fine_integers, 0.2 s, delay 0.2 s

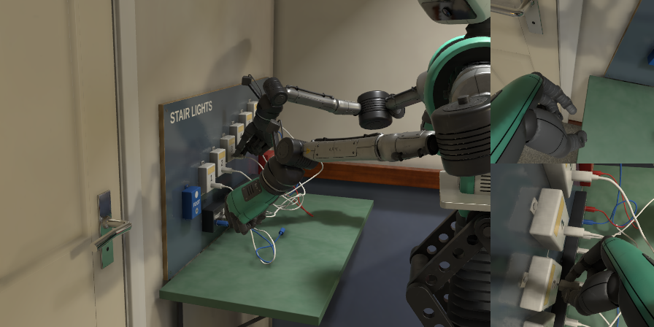R 606 -180 1040, 60 28 -75, -12 -89 -43, 0, tips 13 36 124, 16 58 126, 7 45 63, -10 43 57, -22 42 51. L 439 270 1001, 11 -60 -80, -88 -43 21, 14, tips 15 -26 125, 15 -67 125, 7 -43 74, -10 -40 66, -21 -39 59. Base. Camera 102 1349 1389, 29 -93 -23, -95 -30 1
60605,-18040,103998,-26056,3566,-8288,0,1286,3636,12396,1575,5785,12551,685,4485,6301,-1013,4302,5655,-2179,4181,5137,43860,26998,100129,22419,-12927,5627,1441,1488,-2593,12462,1504,-6727,12527,660,-4341,7422,-961,-3987,6642,-2148,-3923,5917,0,0,0

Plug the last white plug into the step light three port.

61753,-17802,103972,-26009,3546,-8344,0,2078,6645,11001,2176,2730,10999,679,4478,6326,-1016,4313,5584,-2144,4169,5162,44019,27017,100041,22420,-12917,5603,1450,1501,-2600,12463,1488,-6695,12523,654,-4410,7405,-962,-3990,6656,-2104,-3956,5835,14,7,5
